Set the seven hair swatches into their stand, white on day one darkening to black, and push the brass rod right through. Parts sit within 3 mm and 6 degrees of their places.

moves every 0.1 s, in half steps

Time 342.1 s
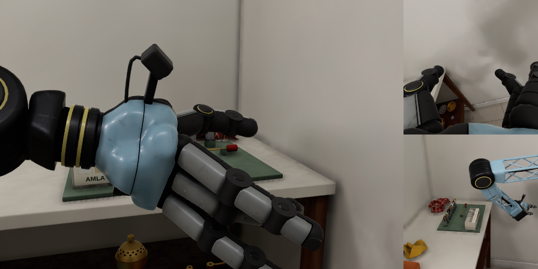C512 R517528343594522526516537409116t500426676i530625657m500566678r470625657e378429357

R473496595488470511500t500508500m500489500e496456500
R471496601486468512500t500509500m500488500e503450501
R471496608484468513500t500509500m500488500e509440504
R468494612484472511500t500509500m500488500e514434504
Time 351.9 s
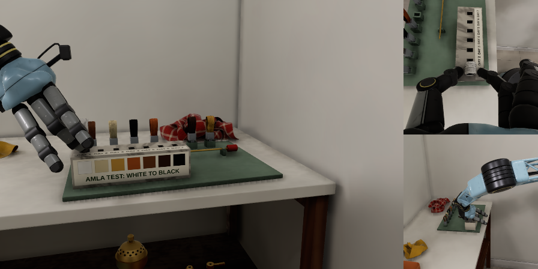C512 R443538408559579514524499403031t500471675i530612667m500526678r470616665e341418324

R500450500t500501500i500512491r500508493
R502424499r500505496
R502418503i500505495r500504497e500440488
R501438522
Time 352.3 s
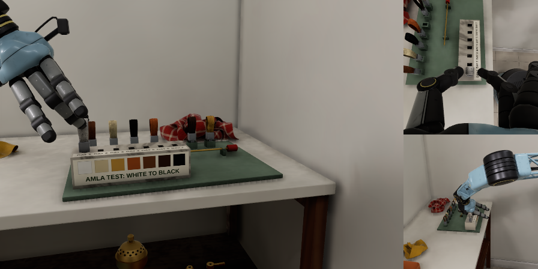C512 R443524409559580514524499403031t500472676i530623658m500526678r470624657e340408321

R502468545
R502488577i500501499
R501498600
R502500614i500501500
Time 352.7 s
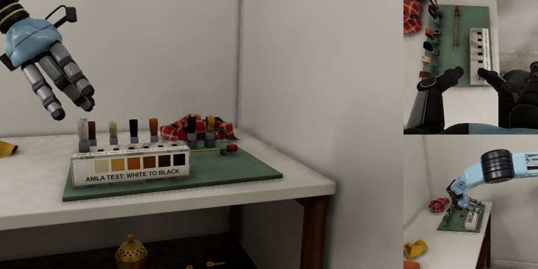C512 R443520422559579513523499403031t500472676i530624657m500526678r470625657e344411327

R502502618501500502500
R502500618
R502502614
R503510604504498503500
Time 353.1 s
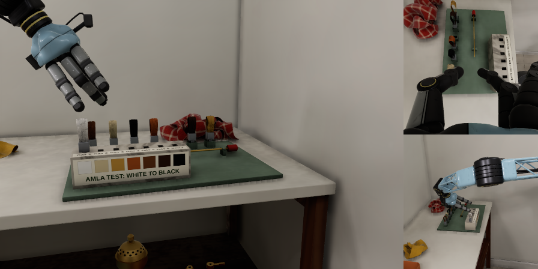C512 R443520446559580513523499403031t500472676i530625657m500526678r470625657e355421340

R502524586
R502540561
R500548537
R499540519
